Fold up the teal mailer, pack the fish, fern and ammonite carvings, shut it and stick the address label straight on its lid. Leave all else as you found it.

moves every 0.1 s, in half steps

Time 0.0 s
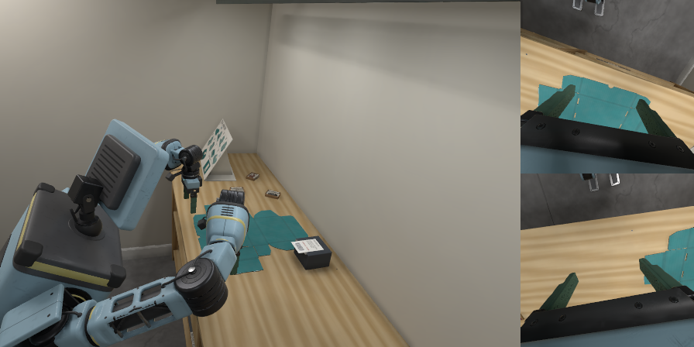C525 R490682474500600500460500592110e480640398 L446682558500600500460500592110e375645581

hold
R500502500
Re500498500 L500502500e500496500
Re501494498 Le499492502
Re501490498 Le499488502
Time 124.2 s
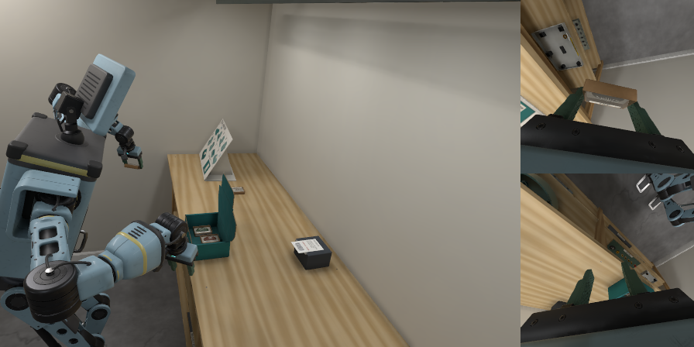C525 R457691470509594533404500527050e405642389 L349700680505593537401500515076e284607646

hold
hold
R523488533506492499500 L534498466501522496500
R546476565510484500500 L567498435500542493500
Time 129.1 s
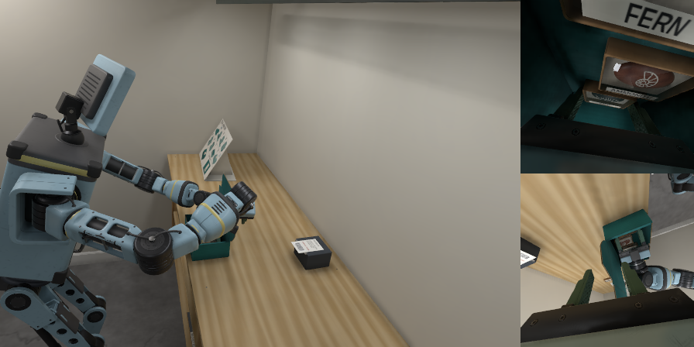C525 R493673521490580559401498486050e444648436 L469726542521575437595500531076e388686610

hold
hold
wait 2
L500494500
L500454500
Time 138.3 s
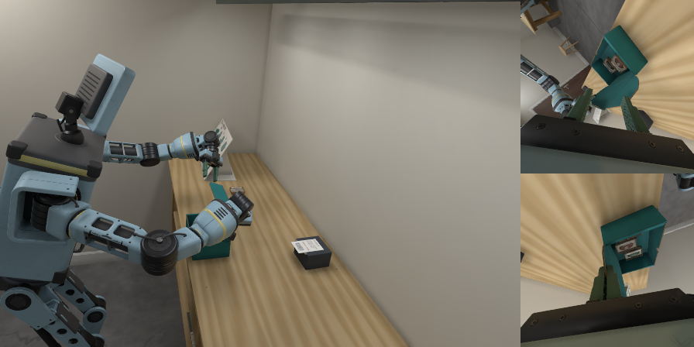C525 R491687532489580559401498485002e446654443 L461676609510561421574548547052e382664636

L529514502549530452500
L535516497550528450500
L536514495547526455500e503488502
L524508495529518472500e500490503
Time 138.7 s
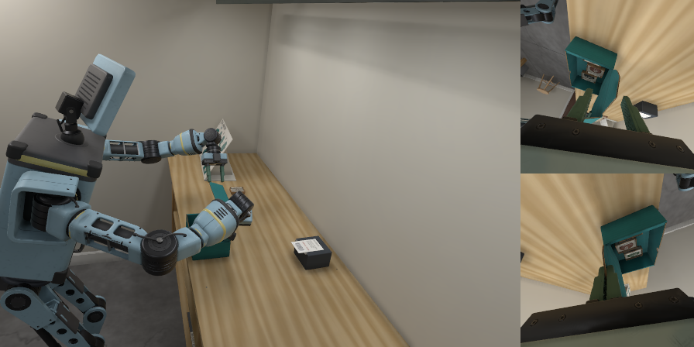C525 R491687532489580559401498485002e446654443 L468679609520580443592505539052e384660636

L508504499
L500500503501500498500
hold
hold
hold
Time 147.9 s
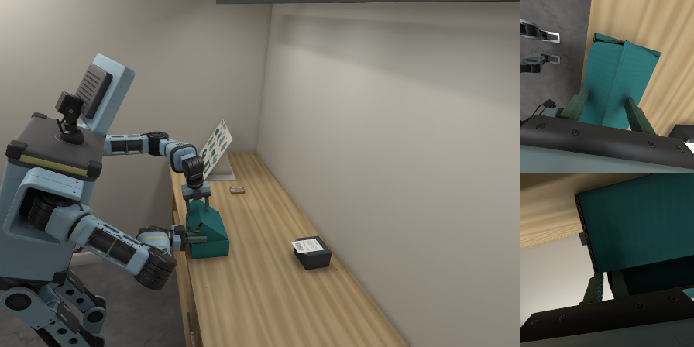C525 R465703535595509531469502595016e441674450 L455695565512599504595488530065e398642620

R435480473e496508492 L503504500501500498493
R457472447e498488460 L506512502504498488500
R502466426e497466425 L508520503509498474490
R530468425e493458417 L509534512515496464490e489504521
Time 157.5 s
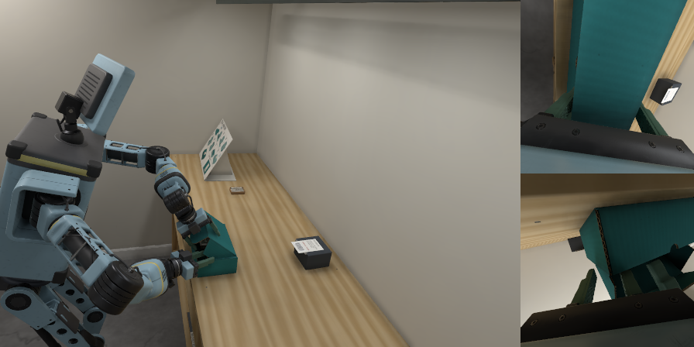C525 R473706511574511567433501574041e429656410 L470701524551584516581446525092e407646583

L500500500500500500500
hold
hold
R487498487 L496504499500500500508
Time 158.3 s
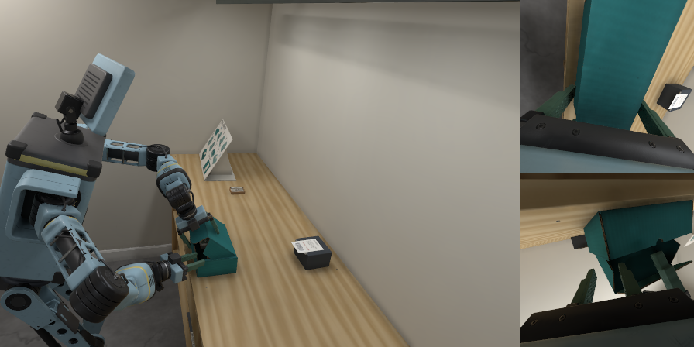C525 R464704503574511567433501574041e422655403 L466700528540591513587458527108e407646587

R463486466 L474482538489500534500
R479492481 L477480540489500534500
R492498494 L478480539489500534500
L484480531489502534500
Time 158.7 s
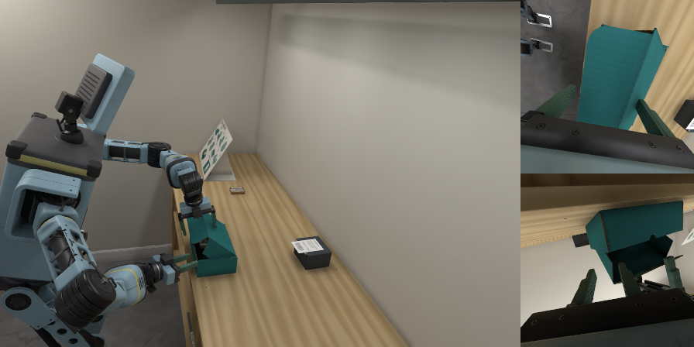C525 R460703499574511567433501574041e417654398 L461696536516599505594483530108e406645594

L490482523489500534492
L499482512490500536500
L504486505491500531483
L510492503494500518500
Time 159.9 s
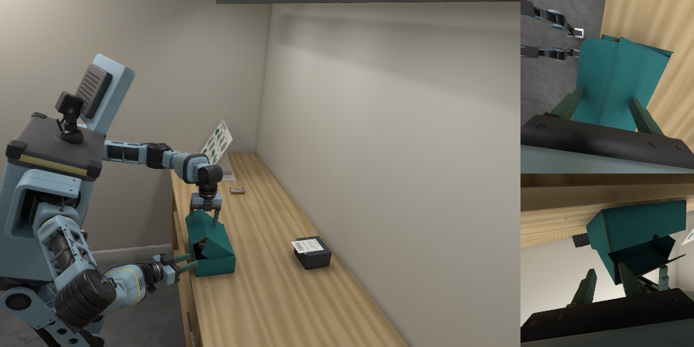C525 R460703499574511567433501574041e417654398 L462693539491600497595509529083e407644587

L491508508502500497486
L494510508504500488500
L502510504506500479495e497496530
L506510502508500473500
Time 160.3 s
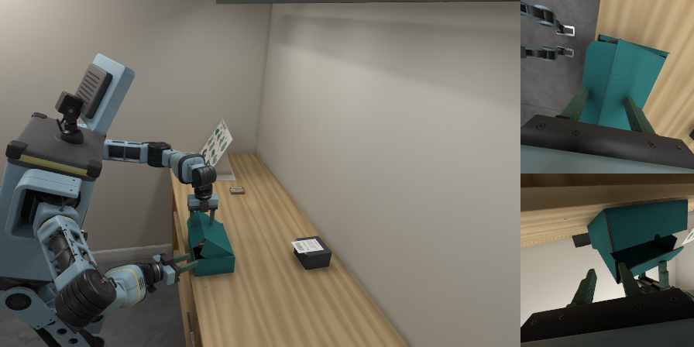C525 R460703499574511567433501574041e417654398 L462694540502600501596498530064e406645593

L508508503508500473493
L508510503509500472500
L508512503510500470492
L504516501512500464493
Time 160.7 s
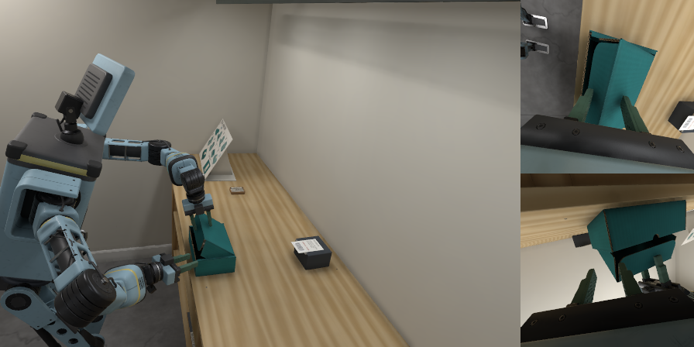C525 R460703499574511567433501574041e417654398 L463696540524597508592475529050e405644598

L502520501513500460496
L498522499511500463500
L496524499509500469500
L493526500508500473500
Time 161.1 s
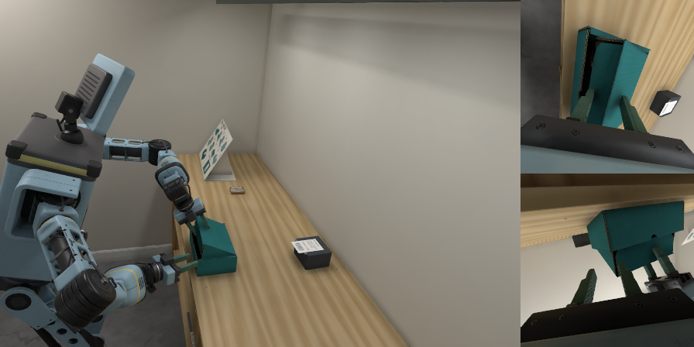C525 R460703499574511567433501574041e417654398 L463701540548586515582449526047e405646602

L491528498508500476500
L491528498507500480500
L491524498504500488504e502506494
L490516497497500513500
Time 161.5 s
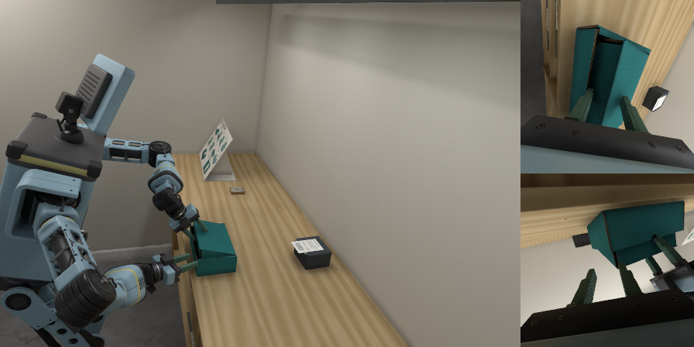C525 R460703499574511567433501574041e417654398 L461705540558579518576439523050e405648602

L485510496490500540510
L484512495484500551500
L482514494484500548507
L480514493486500542500
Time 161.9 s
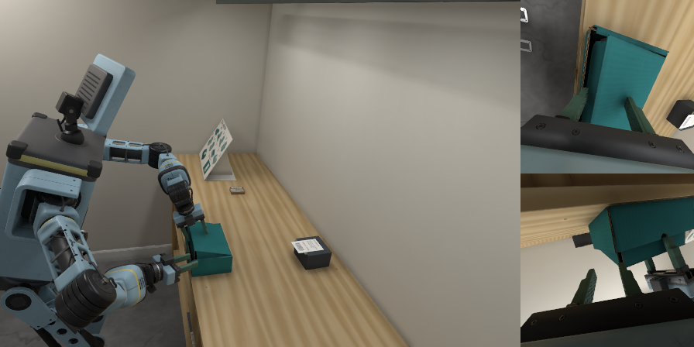C525 R460703499574511567433501574041e417654398 L458707539530595509591469528065e405649601

L483516492489500537503
L489514494491500531500
L491514496492502524500
hold
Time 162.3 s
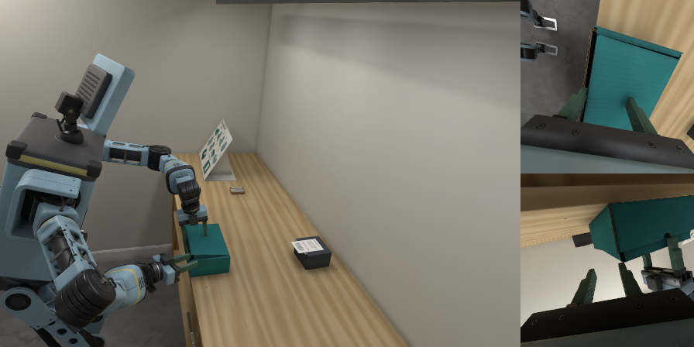C525 R460703499574511567433501574041e417654398 L456708539514599504594485530070e405651599

L495514496497500510500
L495514496
hold
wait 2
R503498500
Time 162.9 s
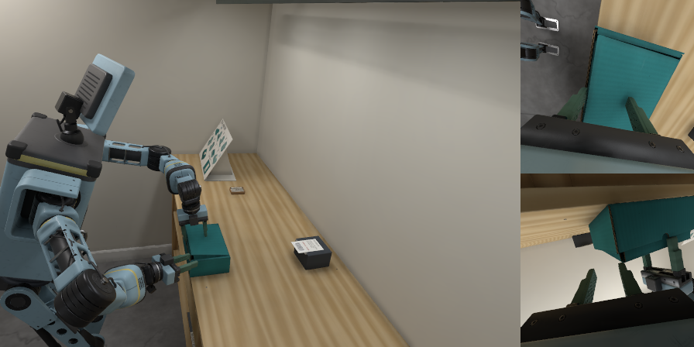C525 R460703499574511567433501574041e417654398 L456708539514599504594486530069e405651599

hold
hold
hold
R500498503486502482504 L503510500
R498494506475506463500 L510508503
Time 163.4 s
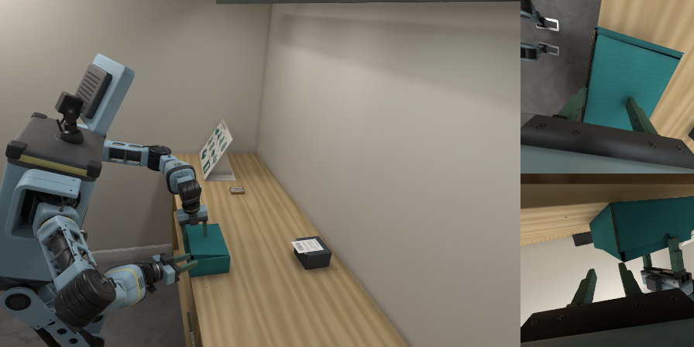C525 R460702499575510566433507574044e417654398 L456708539513599504594486530069e405651599

R497492508471506455500 L522508507
R497492508471506453500 L531508509
R497492508470506454500 L526506509
R496492509470506454500 L515502507499500502500
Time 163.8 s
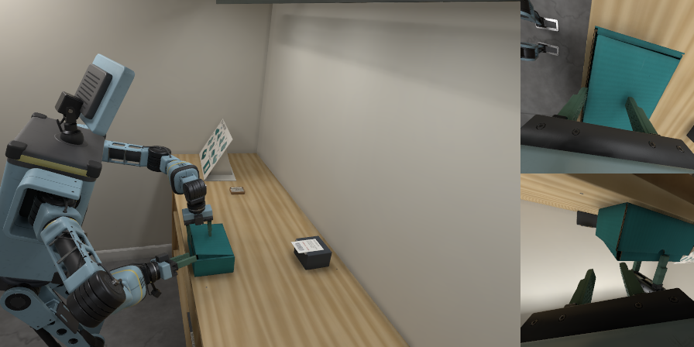C525 R459701501579497562446544571045e421659403 L461707540512599504595487530069e405651597

R494492511470506454500 L505502506504500488500e497490513
R493492510471506455500 L500500510509500472493
R491492508471506455500 L500494507512500461500
R490492510471506455500 L502486504512500461493
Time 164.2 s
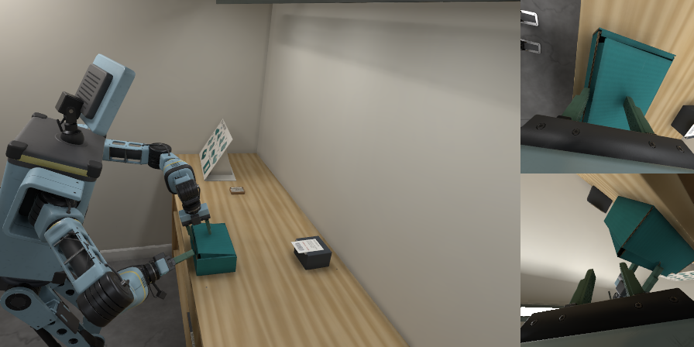C525 R457699503578484560469574560045e424663407 L462707541530595510591469528062e405649601

R493492510471506453500 L503476502508500473500
R493492510471506453500 L506466502503500490505
R491494511470506454500 L506462502496500515500
R489494511471506455500 L504464501489500537505
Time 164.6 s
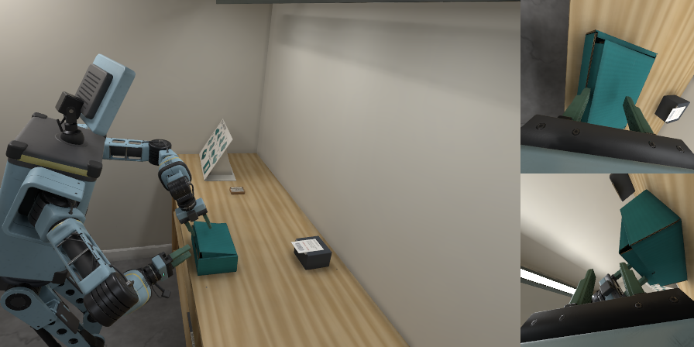C525 R456697505573471562500591542045e425666410 L462700542537592512588461528060e405645602

R490494510471506455500 L507468500485500549500
R490494510471506455500 L507470500484500551505
R489494511470506454500 L504476498486500542500
R491496511472506458500 L500482500489500534511
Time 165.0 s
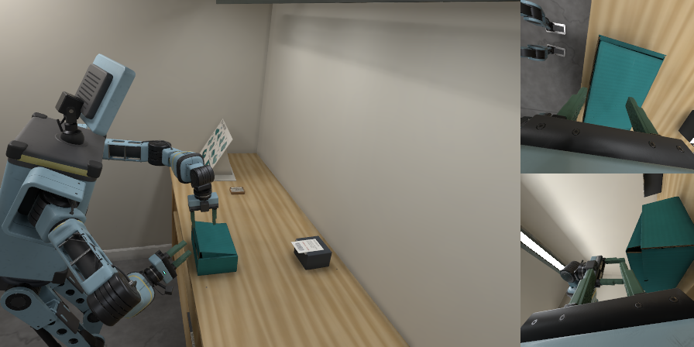C525 R454695507566462565529593524045e426667412 L464694542507600503595493530070e406643594

R494498508482504474500 L498488499492500527500
R499498502494500491500 L498492499494500518500
L498496499497500510500
hold
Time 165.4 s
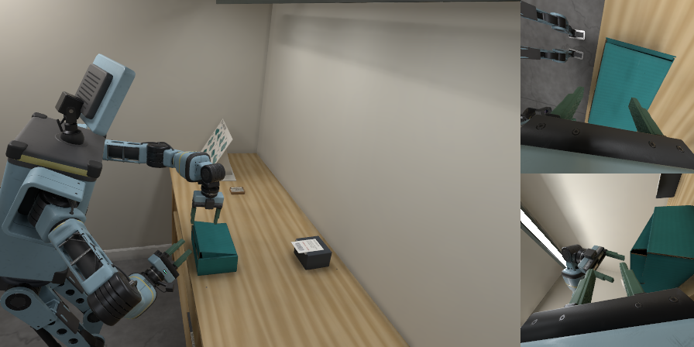C525 R453695508560459569545589513045e426667412 L463692542488599497595512530081e407643588

hold
hold
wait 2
R499502502
hold
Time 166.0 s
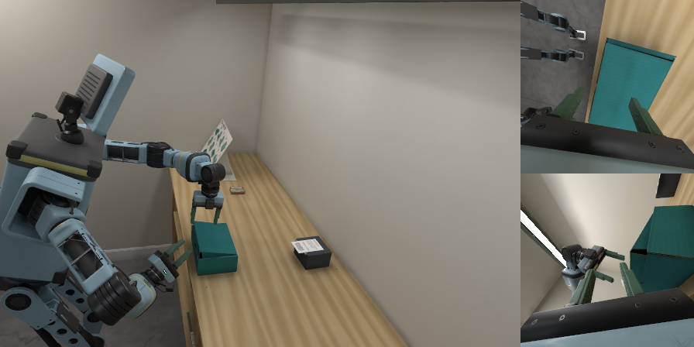C525 R453695508560459569544589514045e426667412 L463692542488599497595512530081e407643588

hold
hold
R498500499 L490526500504500485489e495508536
L480552500507502470500
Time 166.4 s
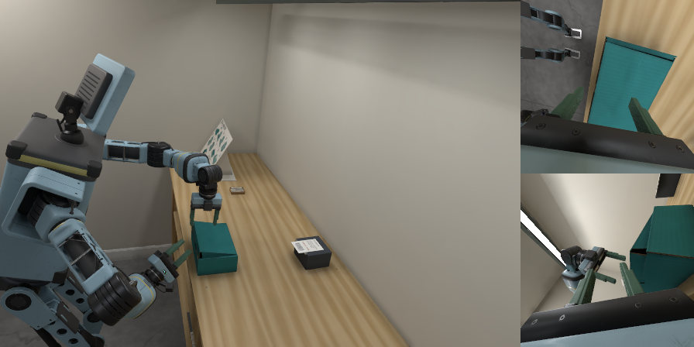C525 R452695508560459569544589514045e426667412 L462695542496600499595505530074e407643590

L474562501510504467500
L477558497509504469500
L485546496
L491534498500500500500
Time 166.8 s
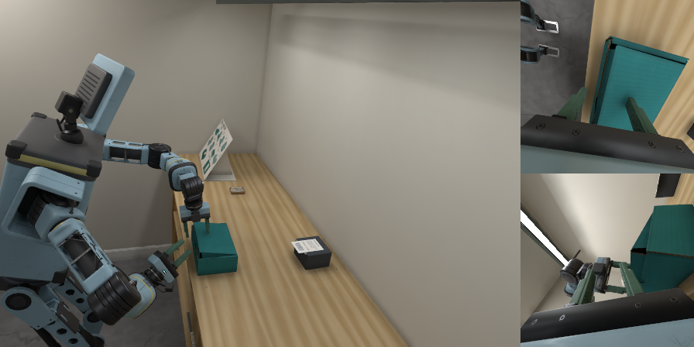C525 R452695508560459569544589514045e426667412 L458706541513599503595487528070e405649600

L497520500497500508500
L498518499497500508500
hold
hold
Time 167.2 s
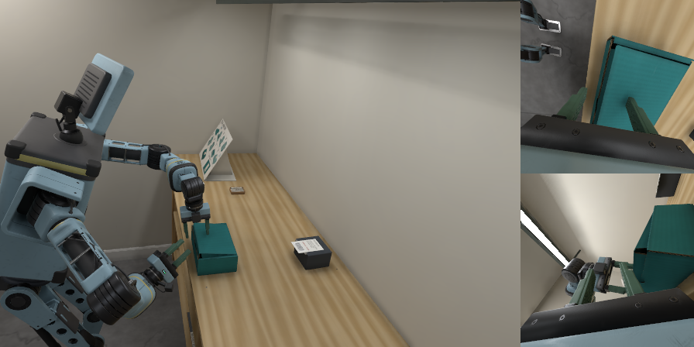C525 R452695508560459569544589514045e426667412 L458707541511599502595488528070e404650600

L499518502
hold
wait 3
R504500501
hold
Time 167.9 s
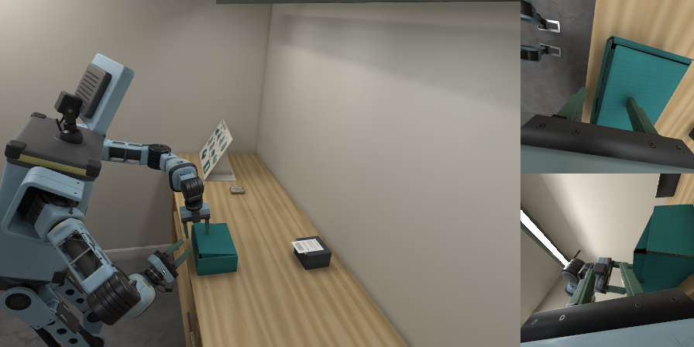C525 R452695508560459569544589514045e426667412 L458707541512599502595488528070e404650600

R504500501
hold
hold
R521502496494496511500 L497482508496500505480
R539504492487492523500 L495450519493500502460e496474532
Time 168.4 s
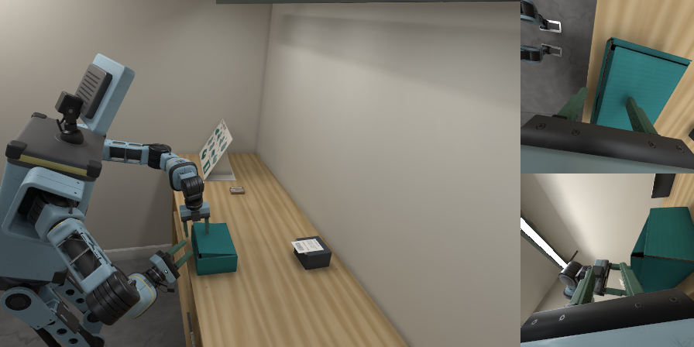C525 R455695508561465571539591512045e426666411 L458704542511599501595489528062e404650601

R544504488485488526500 L496446542488500496460e483474565
R541508489484488528500 L490470563483500489460
R543506490484488528500 L489492580483500487460
R542506492484488528500 L488506584483500487500
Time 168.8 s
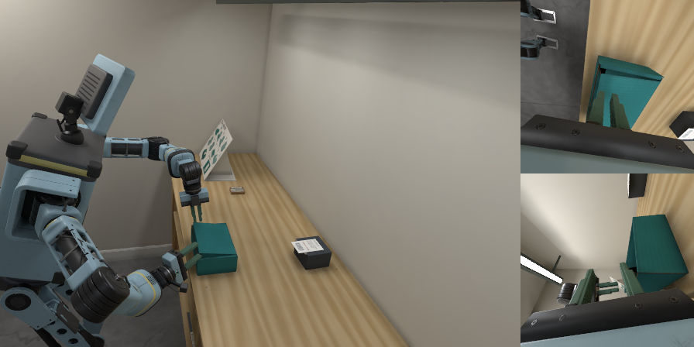C525 R464696505559486579519598504045e422656403 L456698556520598490594484530004e398648619

R538510496485490526500 L490514578483500487500
R535510504487490527500 L491522564486498489500
R531512516485488529500 L495540539492500494500
R526512522485490526500 L499554512
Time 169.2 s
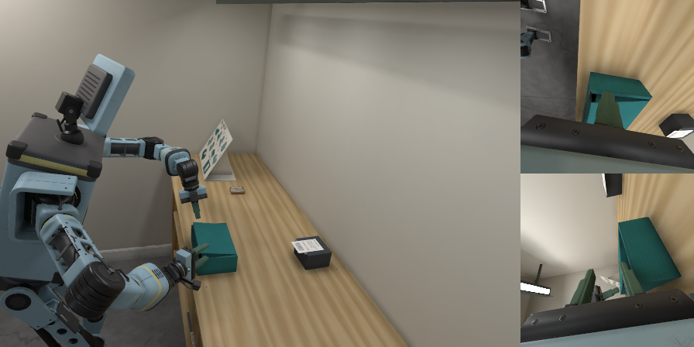C525 R471698507554504584501600495045e421651401 L454703567526595482593480532000e388654634

R511508526491494516500 L504540491
R499502524 L507514478
R494502521 L506502479
R495500514 L503500487e507494490
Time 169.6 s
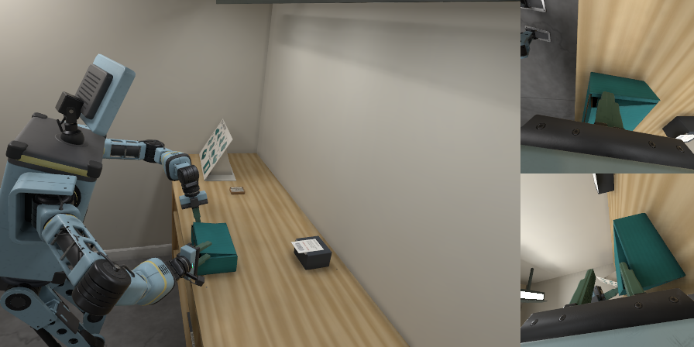C525 R472699511552511585494599491045e424650403 L455708565526595483593481532000e389657631

R497494510 L502494491e504490495
R497486510 L502486491
R500480510 L503480492
R504474505 L507472498
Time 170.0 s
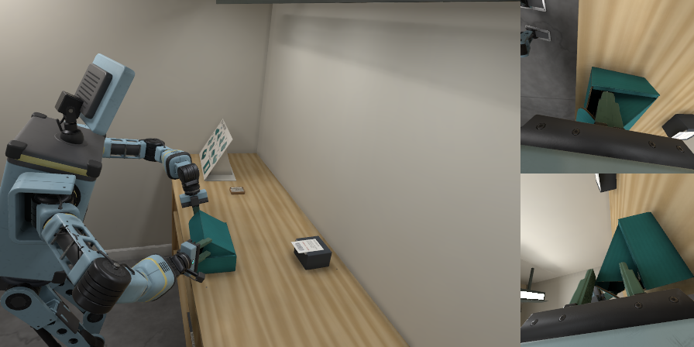C525 R472696513552511585494599491045e424649403 L456705564526595482593481532000e390655631

R508468503 L509466502
R512462504e500482497 L510464503
R514462505 L513464503
R515464507 L515466504
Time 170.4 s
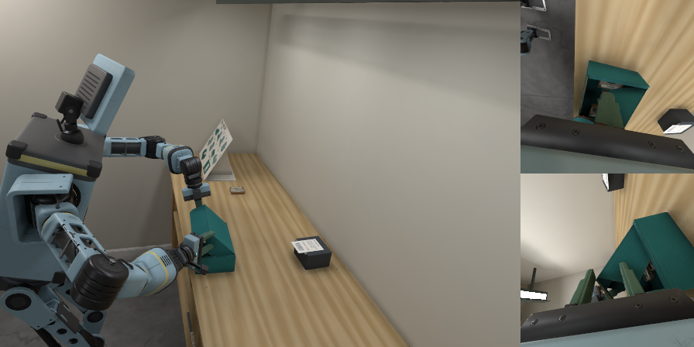C525 R474689513552511585495599491045e423646402 L458698565526595482593481532000e391651630

R515470507 L516468502
R516474505500500500500 L514474505
R514486495 L507486510
R505496484 L494496518
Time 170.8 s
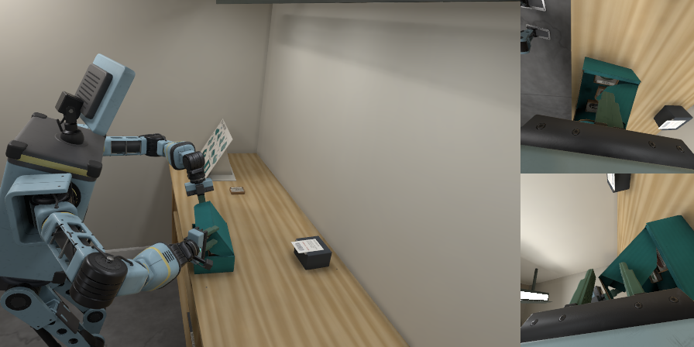C525 R478684513552511585494599490045e423644402 L460693566526595482593481531000e392648629

R481506465502502497500 L469498527502498497500
R460508454506504489500 L444498527506498495500
R443522469514510475500 L428502508516498489500e473488535
R439534494520516460500e520540520 L423508482522498484500e490484513
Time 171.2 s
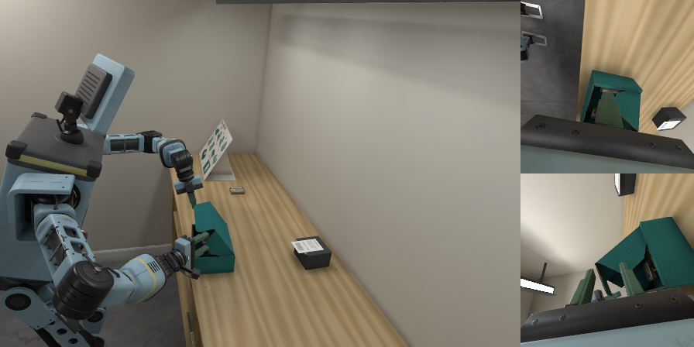C525 R469687506557498582507600497045e417647397 L448693569532594490591472531000e386648637

R435542506524520455500e544558548 L428510465525496481500
R437540507525520454500e547574561 L438510460525496481500
R442534516525520454500 L461512445521498486500
R455524523523518457500 L488514433519498489500
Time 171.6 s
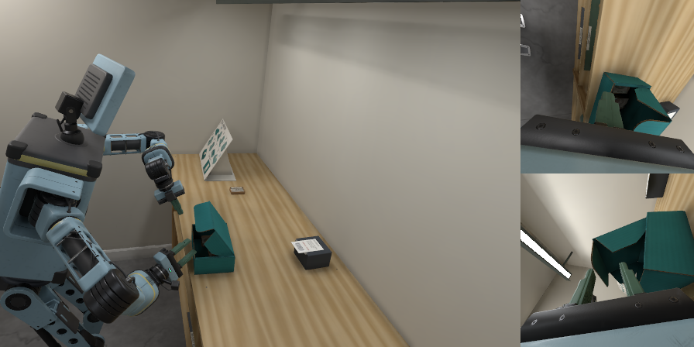C525 R456695509561464570540591511045e426662409 L437695559544590506586456527000e390646632

R475512516515512474500 L507514422516498489500
R491504506 L515518421514498491500
L512510449
R500500500500500500500
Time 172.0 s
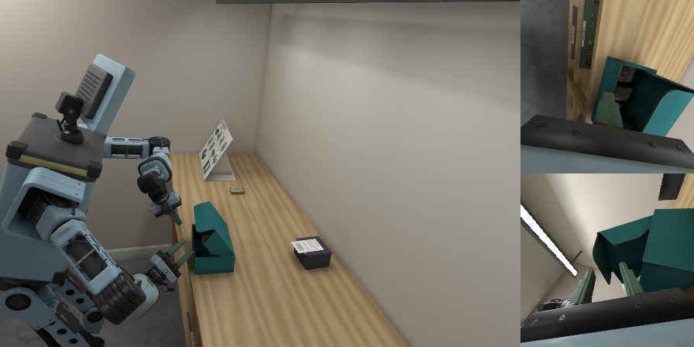C525 R454696510561456566548587513045e428670415 L439698546548587514583450524000e400647614

hold
hold
hold
hold
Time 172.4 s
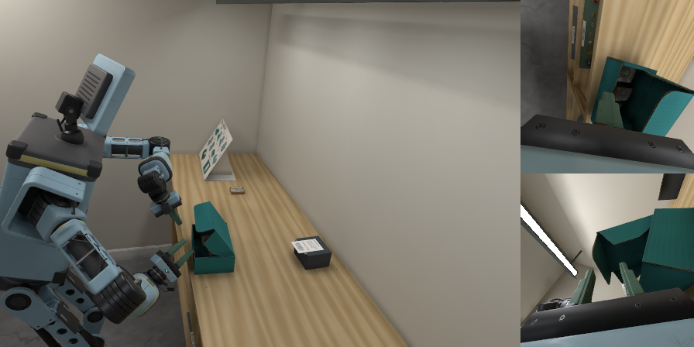C525 R454696511561456566548587513045e428670416 L439698546548587514583450524000e400647615

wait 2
R498500499
hold
R498500499
hold
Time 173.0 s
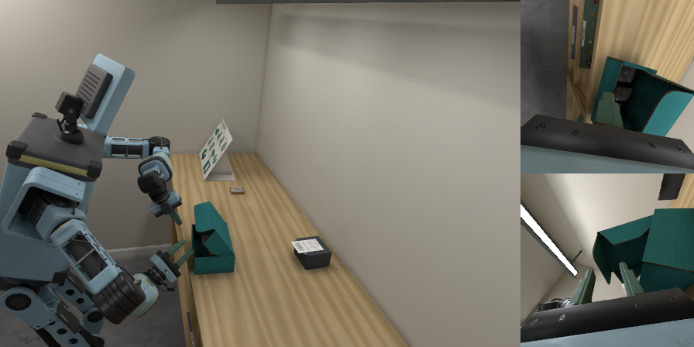C525 R454696510561456566548587513045e428670415 L439698546548587513583450524000e400647615

hold
R515468514493500520500
R527440528488500536500e500440470
R529436535489498534500e506440479
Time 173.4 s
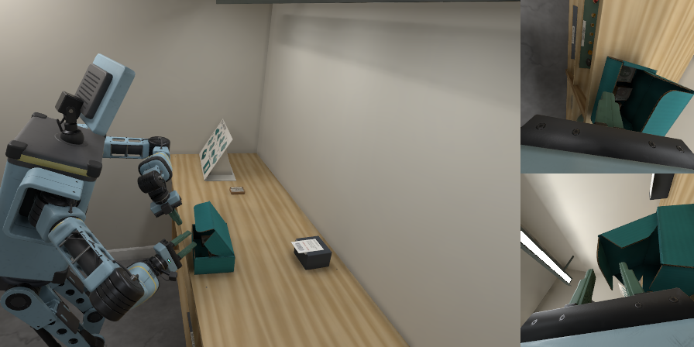C525 R457688514567471569533594508045e428663412 L439697546548587513583450524000e400647615

R529456535491498526478
R533472536
R533484533499500504462
R521494521
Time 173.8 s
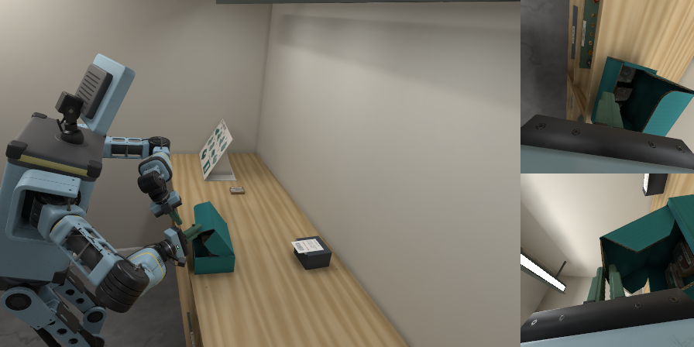C525 R464682521568479570525597506003e431658414 L439698546548587513583450524000e400647615

hold
hold
hold
hold
R501498498498500503500
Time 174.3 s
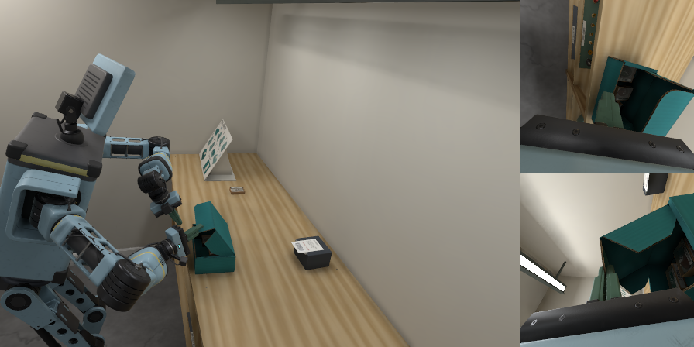C525 R464682522568479570524597506002e431658415 L439698546548587513583450524000e400647615

R500494497494500521500
R497488498491502538500e495462481
R496484499489502547500e496450482
R497484500489500547500e495448481
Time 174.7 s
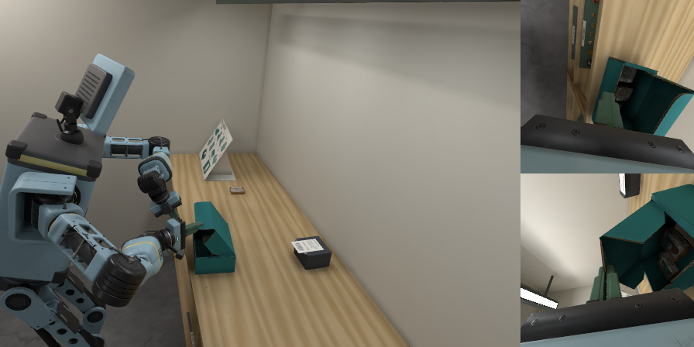C525 R463680521571499570501600500002e430651411 L439698546548587513583450524000e400647615

R498484499490498550500e491446483
R500486500490500550500e496440489
R502486501488500549500e498434496 L508502503500502500500
R506486502488500549500e499430502 L514504508499504502500
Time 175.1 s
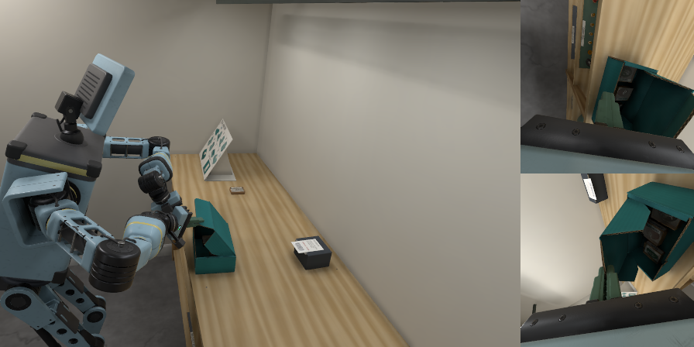C525 R463677521566530569466594492002e429639409 L440698546548587513583450524000e400647615

R509488502489500547500e498430506 L517502511500504503500
R509488502490500546500 L517502508500504503500
R509490502490500546500 L517502508499504502500
R509492502489500544500 L514504508498504503500
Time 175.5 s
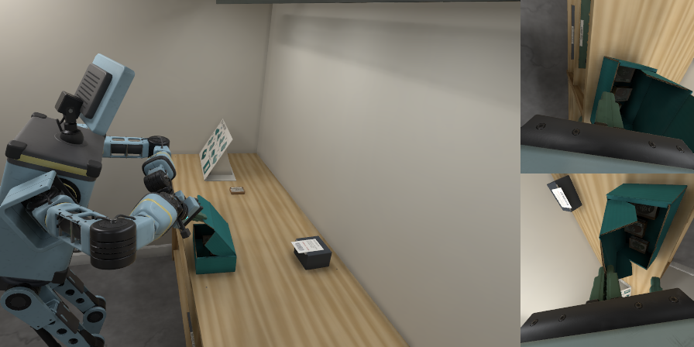C525 R465673522549558566434573484002e429624411 L444698549547588511585452521000e399647617

R509492502488502541500 L514502508
R506492502493502530500 L511502506
hold
hold
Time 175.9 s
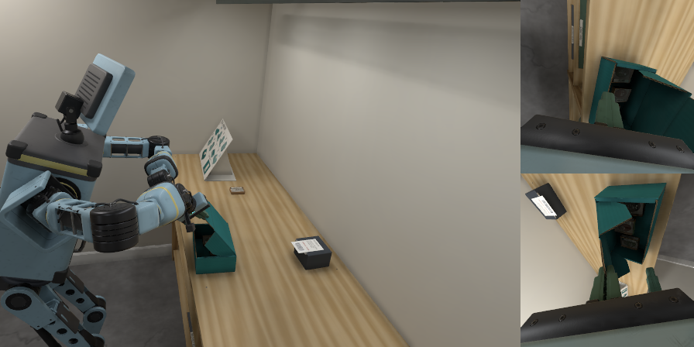C525 R467672522539567563423561482002e429616414 L445699550546588511586453521000e399647618

hold
R500502500
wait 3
L501500498
hold
hold
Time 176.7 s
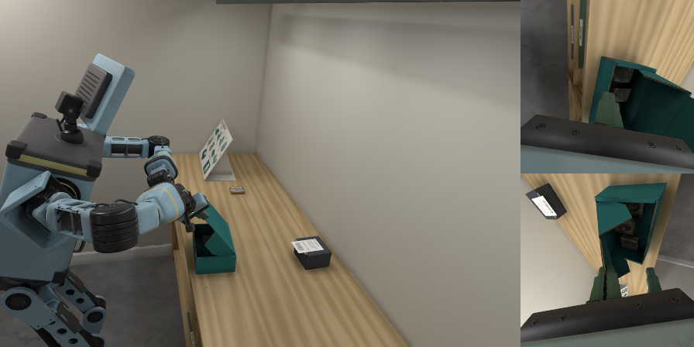C525 R466672522539567563423561482002e429616414 L445699549546588511586452521000e399647617

L532512507
L562526515
L567542518
L558552517500502500500
